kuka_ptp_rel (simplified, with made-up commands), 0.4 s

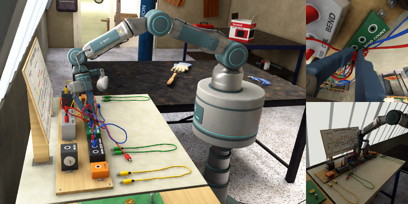R joints -7 64 56 -156 -73 60, 696 176 85, -24 36 -90, -89 -46 5, 11. Torso joints 250. Base. Camera 630 1396 655, -15 -91 -38, -99 13 7

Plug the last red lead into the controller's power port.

PTP_REL {A1 0.08, A2 0.26, A3 -0.55, A4 -0.06, A5 -0.27, A6 0.04}
GRIP(0.0)
